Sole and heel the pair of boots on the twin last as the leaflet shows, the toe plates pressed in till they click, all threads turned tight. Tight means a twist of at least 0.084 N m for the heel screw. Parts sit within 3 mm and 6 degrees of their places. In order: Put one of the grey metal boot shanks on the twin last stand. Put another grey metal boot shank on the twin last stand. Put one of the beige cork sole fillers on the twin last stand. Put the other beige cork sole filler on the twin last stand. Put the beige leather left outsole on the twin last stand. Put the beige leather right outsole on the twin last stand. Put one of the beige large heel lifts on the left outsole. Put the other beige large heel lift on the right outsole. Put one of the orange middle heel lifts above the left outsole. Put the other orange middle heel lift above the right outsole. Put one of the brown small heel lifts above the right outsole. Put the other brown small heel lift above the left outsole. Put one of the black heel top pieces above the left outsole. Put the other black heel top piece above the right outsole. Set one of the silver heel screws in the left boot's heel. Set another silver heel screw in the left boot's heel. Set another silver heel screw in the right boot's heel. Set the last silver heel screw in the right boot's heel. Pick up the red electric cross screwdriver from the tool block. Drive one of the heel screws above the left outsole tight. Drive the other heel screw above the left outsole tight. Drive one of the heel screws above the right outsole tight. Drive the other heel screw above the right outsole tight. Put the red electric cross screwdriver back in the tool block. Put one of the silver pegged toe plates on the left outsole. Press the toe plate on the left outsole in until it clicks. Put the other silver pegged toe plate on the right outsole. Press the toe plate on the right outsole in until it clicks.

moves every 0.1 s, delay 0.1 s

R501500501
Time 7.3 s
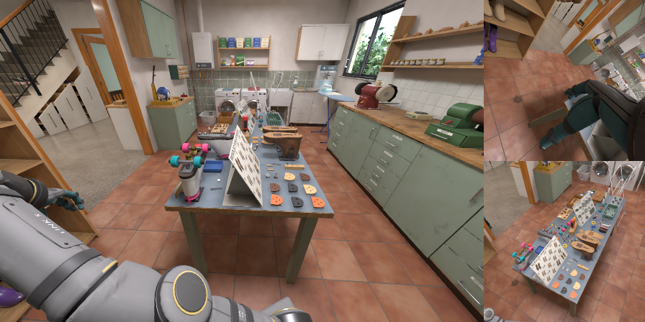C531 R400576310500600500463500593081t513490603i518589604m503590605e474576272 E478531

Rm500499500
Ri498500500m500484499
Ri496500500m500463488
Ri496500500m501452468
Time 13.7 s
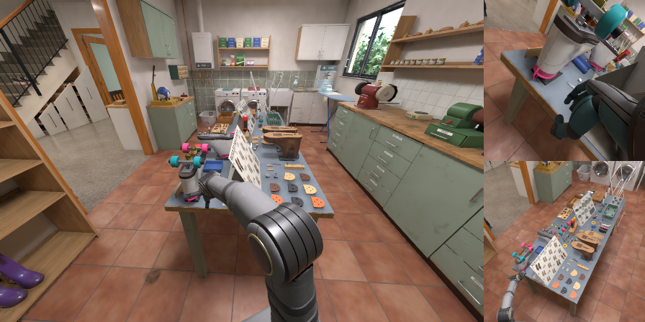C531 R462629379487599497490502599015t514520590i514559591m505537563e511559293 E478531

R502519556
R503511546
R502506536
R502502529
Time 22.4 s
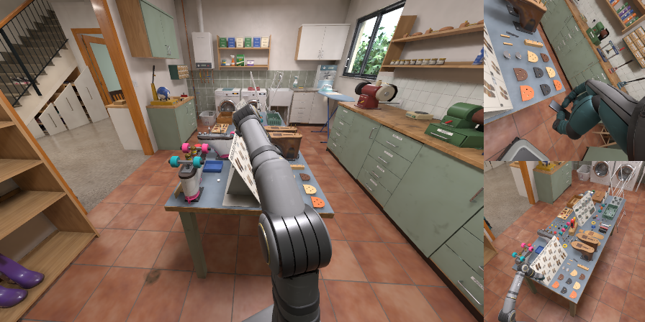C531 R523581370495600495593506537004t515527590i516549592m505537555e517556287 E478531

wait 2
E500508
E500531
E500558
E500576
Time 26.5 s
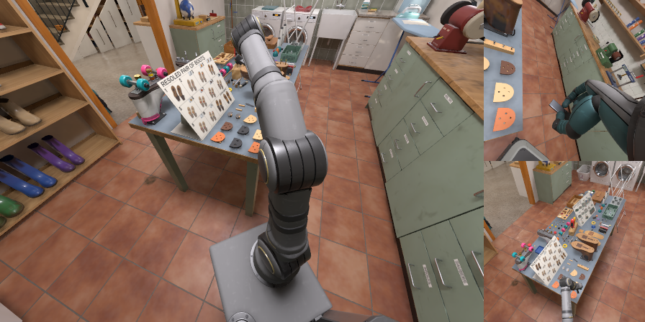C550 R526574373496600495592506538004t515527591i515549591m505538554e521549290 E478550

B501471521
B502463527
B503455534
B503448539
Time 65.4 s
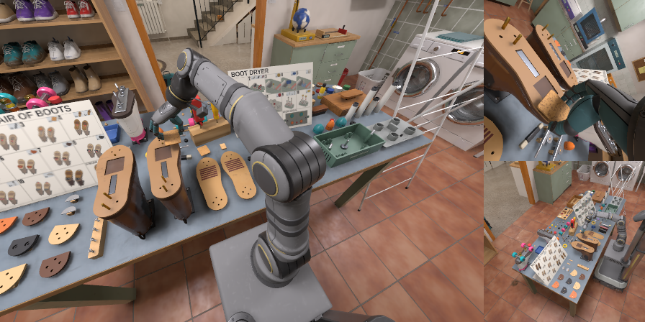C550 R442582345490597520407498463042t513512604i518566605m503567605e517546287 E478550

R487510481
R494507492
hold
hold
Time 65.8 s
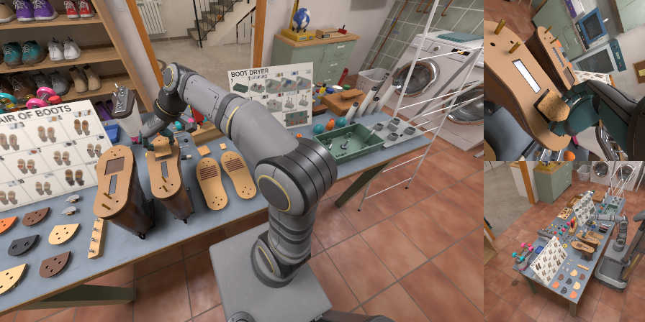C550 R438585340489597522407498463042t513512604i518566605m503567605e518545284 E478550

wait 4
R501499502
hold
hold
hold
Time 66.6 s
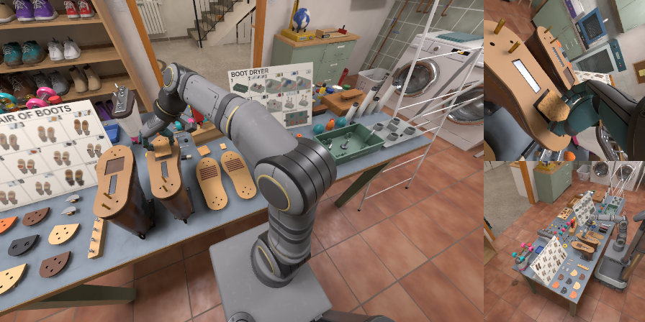C550 R438585340489597522407498463042t513512604i518566605m503567605e518546284 E478550

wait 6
R498504500501500501500
R497507500502499501500
R497508500
R499506500
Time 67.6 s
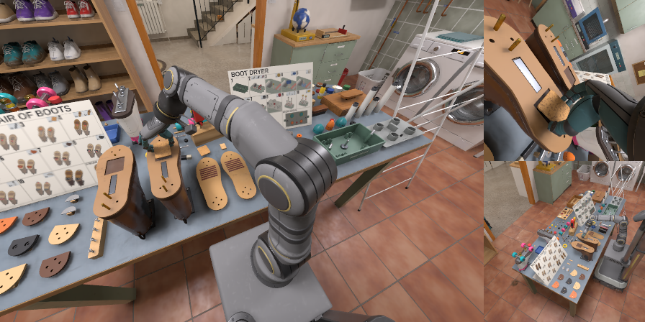C550 R437587340488597523408498462042t513512604i518566605m503567605e518545284 E478550

R500504500
R500503500
R501502499
R502501498
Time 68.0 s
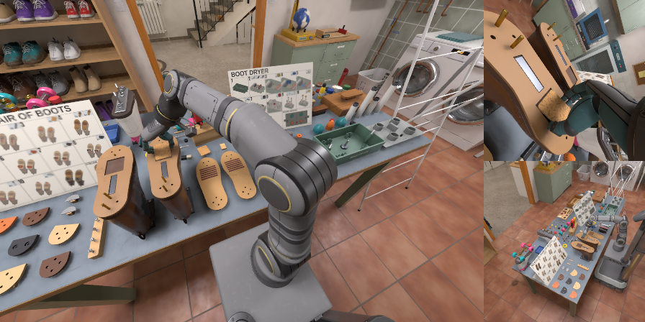C550 R437588340488597523408498462042t513512604i518566605m503566605e518545284 E478550

hold
R501501499
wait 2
Rt501506500i500497500m500498500
Rt500501500i500501500m500499500
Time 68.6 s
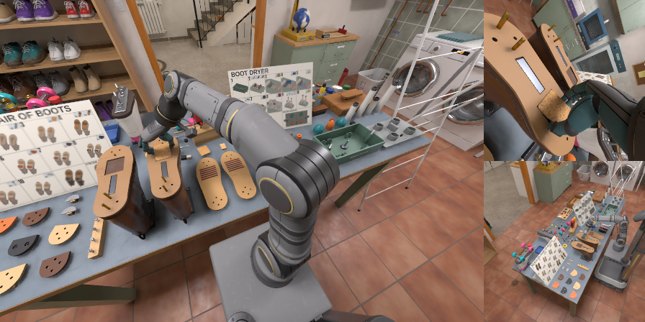C550 R437588339488597523408498462042t513512604i518566605m503567605e518545283 E478550

Rt500499500m500501500
Rt500498500i500502500m500502500
Rt500498500i500502500m500503500
Rt500497500i500503500m500503500
Rt500492500i500509500m500507500
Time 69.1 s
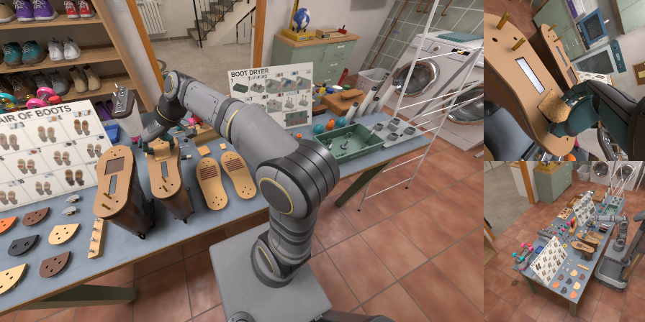C550 R437588339488597523408498462047t512510604i518568605m503569605e518545283 E478550

Rt501491500i500510500
Rt501492500i500509500
Rt501495500i500506500
Ri500500501
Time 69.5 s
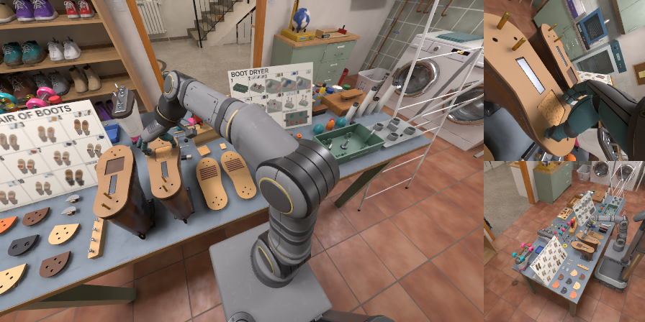C550 R437588339488597523408498462063t512501604i518579605m503575605e518545283 E478550

R501500501i500497500
R501498501497501499500t501502501i500497501m500499500
R500494502493501496500t501516500i500490500m500495499
R499490503488501494500t501529498i500484500m500491499
R499486503484500492500t502536493i500478498m500488498
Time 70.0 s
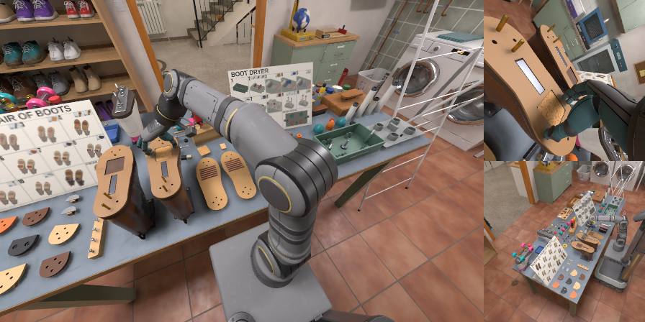C550 R438587339491598519407499463052t513508605i518573606m503573605e516546286 E478550

R500485503485500493500t500491500i500505500m500504501
R500483502488500495500t499479501m500508501
R500486501493501497500i500515500
hold
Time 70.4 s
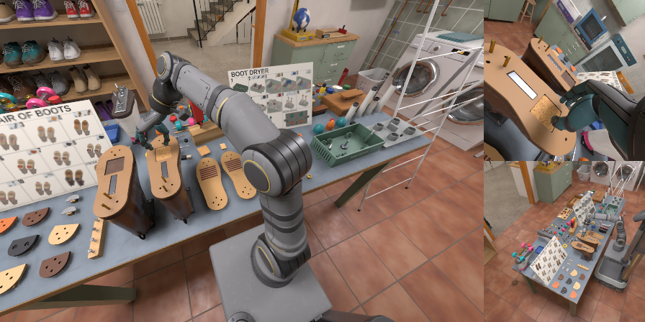C550 R438582339499600502407500463049t513511605i518572606m503573605e512549294 E478550

R500497501
hold
hold
hold
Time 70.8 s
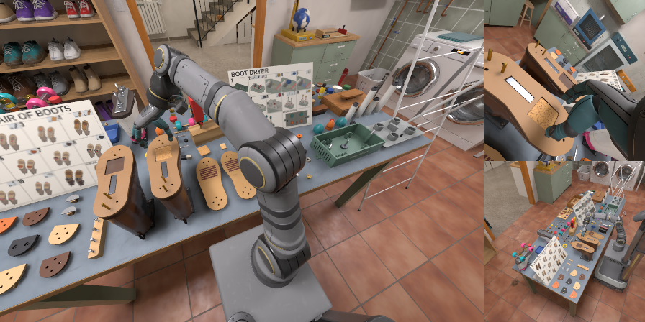C550 R437580339500600500407500464059t512503604i518575605m503575605e511549294 E478550

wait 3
R506500513501498501500
R512500528501496501500
R520501545502494502500
R523502554503494503500
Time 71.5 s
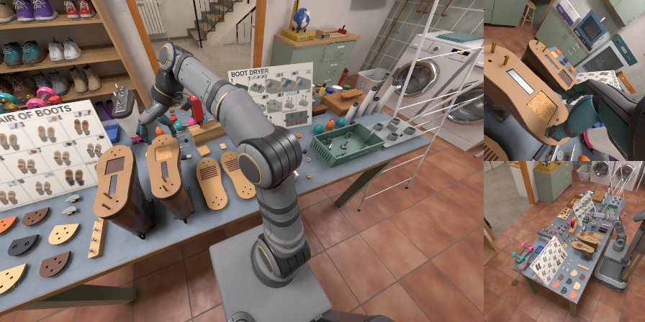C550 R441580347499600501408499460059t512503604i518575605m503575605e510551300 E478550

R524503555503493503500
R522506551503494502500
R518518542502495502500
R514532533502496501500e497515519
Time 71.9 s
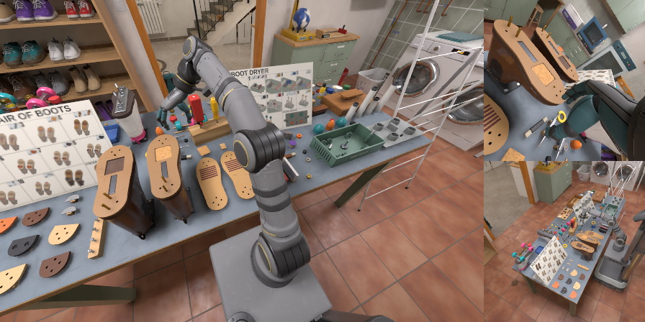C550 R448583366495600505412498453059t512503604i518575605m503575605e508560313 E478550

R512546526502497501500e500508510
R510554523502497501500e501507508
R510559522501497501500
R509559521501497501500
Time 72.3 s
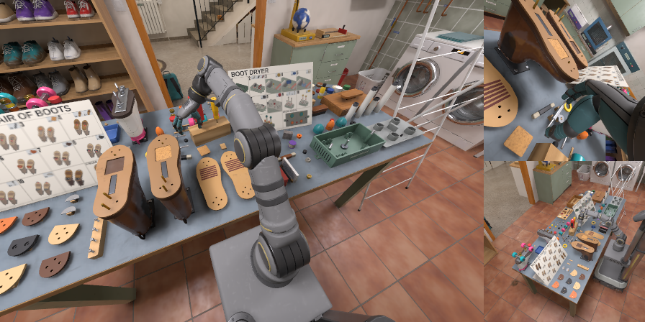C550 R452601375494600506414498449059t512503604i518575605m503575605e508563317 E478550

R509558520501498501500
R508554519502498501500
R507544516
R505531511
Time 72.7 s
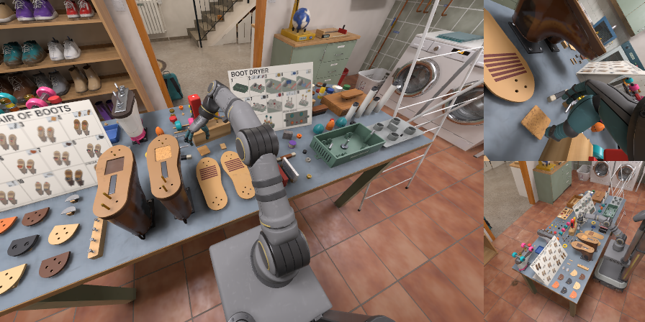C550 R456624379492599507417497445059t512503604i518575605m503575605e512571322 E478550

R503516506
R502506502500499500500
hold
hold
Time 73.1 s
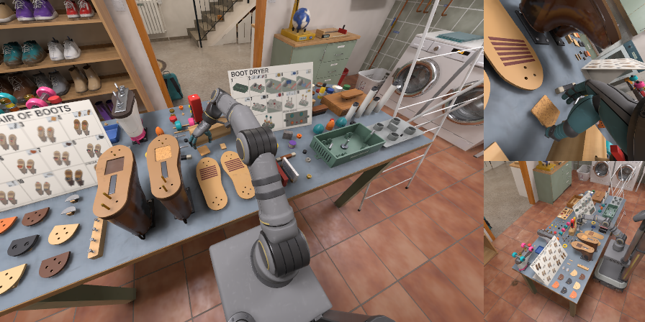C550 R457628380492599507417497444059t512503604i518575605m503575605e511573323 E478550

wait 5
R500500499
hold
hold
hold
R499509501500501500500
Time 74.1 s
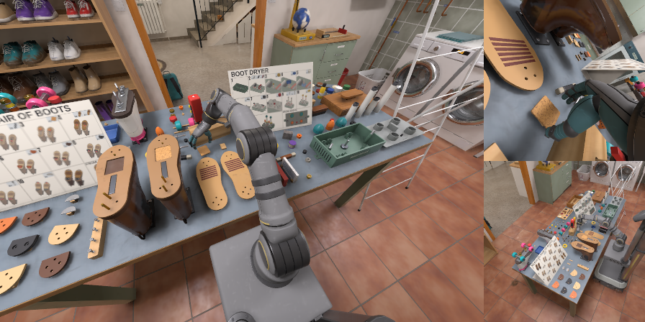C550 R457628380492599507417497444059t512503604i518575605m503575605e512573323 E478550

R497518501500502500500
R497523501
R498519500
hold
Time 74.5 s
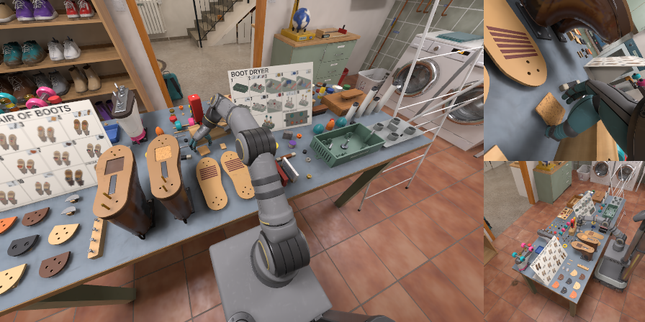C550 R456634380492599507416497445059t512503604i518575605m503575605e511574324 E478550

R500504500
hold
hold
Rt500506500i500494500m500495500
hold
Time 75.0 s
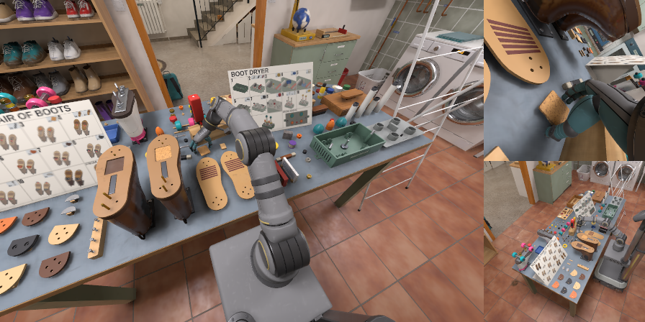C550 R456636380492599507416497445058t512504604i518574605m503574605e511575324 E478550

Rm500495500
Rt500505500i500495500m500495500
Rt500505500i500495500m500495500
Ri500495500m500495500
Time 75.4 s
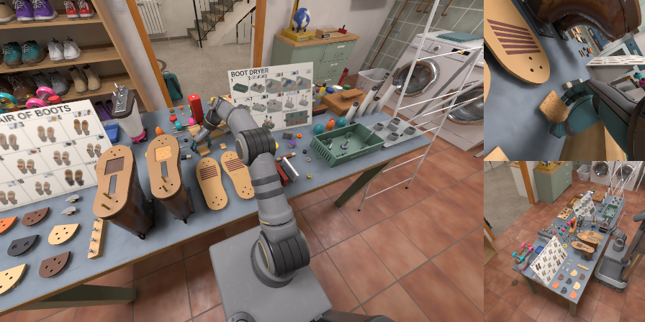C550 R456636380492599507416497445044t513510604i518567605m503567605e511575324 E478550

Rt500499500i501500500m500495500
Rt500503500i500499500m500499500
Rt501508500i500496500
Rt501513499i499493499m500498499
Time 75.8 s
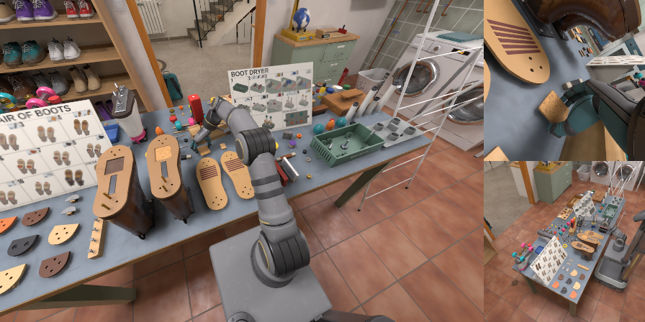C550 R456636380492599507416497445043t513510605i518566605m503566606e511575324 E478550

hold
Rt500512498i500492499m500495499
hold
hold
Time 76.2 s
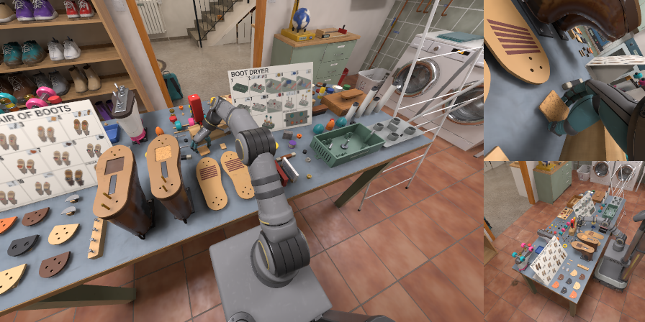C550 R456636380492599507416497445041t513512605i518566605m503566605e511575324 E478550

R499486499
R498471497
R494453492501501501500
R490444487502501501500
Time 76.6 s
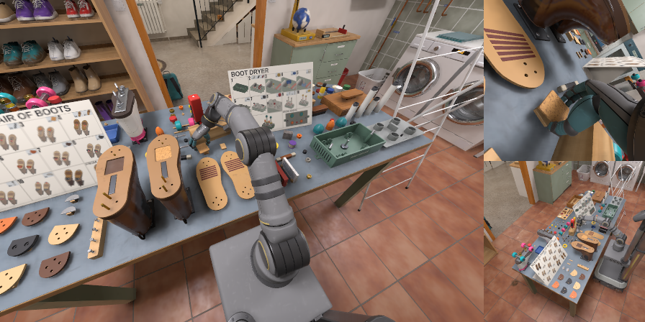C550 R455627379492599508416497445041t512512604i518566605m503566605e511572322 E478550

R487437484502502501500
R486436483502502501500
R486437483
R486437483502501501500
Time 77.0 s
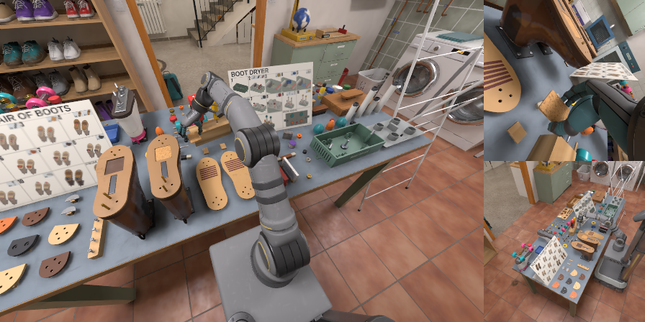C550 R450605373491599511415498447041t512512604i518566605m503566605e511566316 E478550

R485441482502501501500
R484447480502502501500
R478462474502502502500
R472477466503503502500
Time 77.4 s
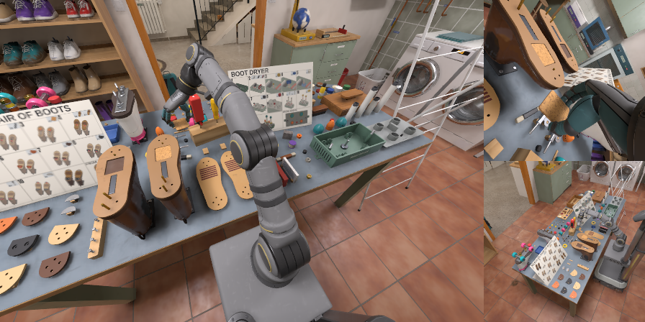C550 R442583369490599514413498451041t512512604i518566605m503566605e505561314 E478550

R464490457504504503500
R460495452505505503500
R458497449506505503500
R458498449506504503500
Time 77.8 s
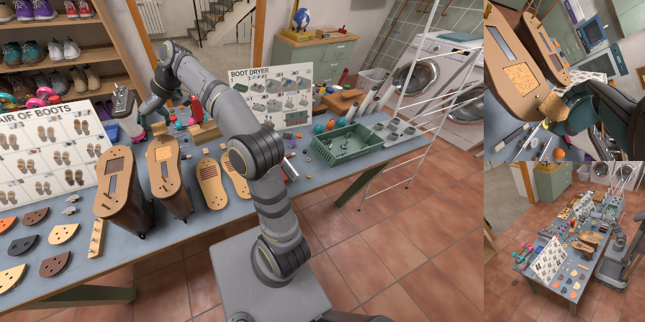C550 R426580351488597521410498457041t512512604i518566605m503566605e506553301 E478550

R458500450506504503500
R460503453505504503500
R462506455505504503500
R466509459504504503500
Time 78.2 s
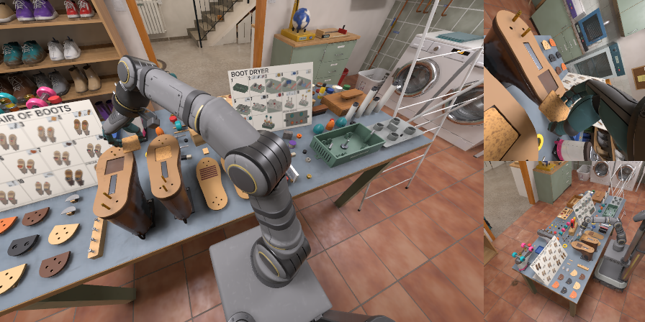C550 R413581336487595527408498461041t512512604i518566605m503566605e506550292 E478550

R475510469503503502500
R484511481502502502500
R493507492
R498503497
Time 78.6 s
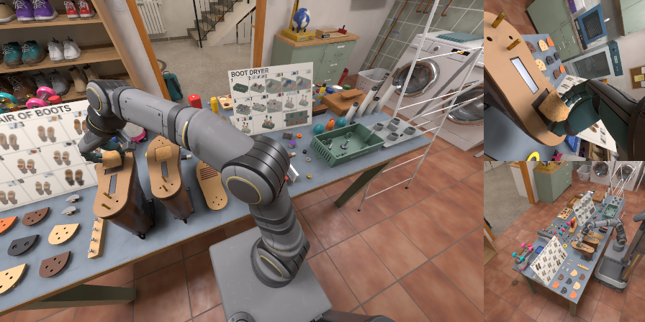C550 R406585327485594531407498463041t512512604i518566605m503566605e505549289 E478550

hold
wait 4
R501500502
hold
hold
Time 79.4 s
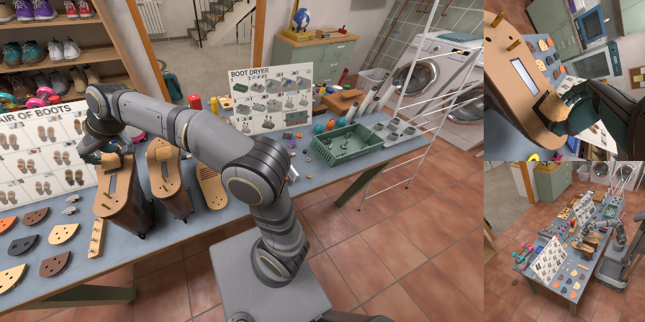C550 R406585327485594531407497463041t512512604i518566605m503566605e505549289 E478550

hold
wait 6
R501503501500501499500
R501506501500502498500
R501507501
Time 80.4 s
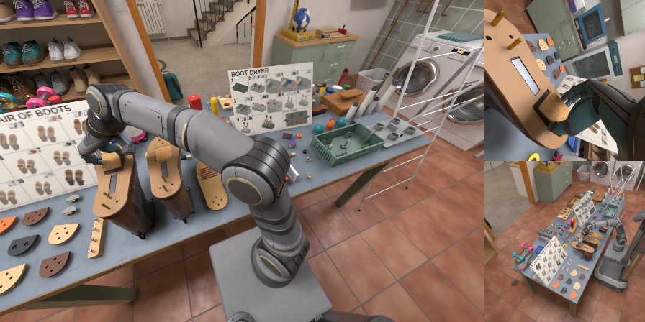C550 R406586327486594531407498464041t512512604i518566605m503566605e505549289 E478550

R501505501
R501504501
R501503500
R501501498
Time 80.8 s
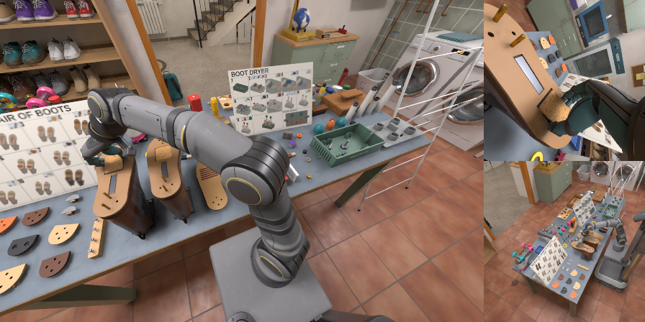C550 R406587327487594531406499465041t512512604i518566605m503566605e505549289 E478550

R502501497
hold
hold
hold
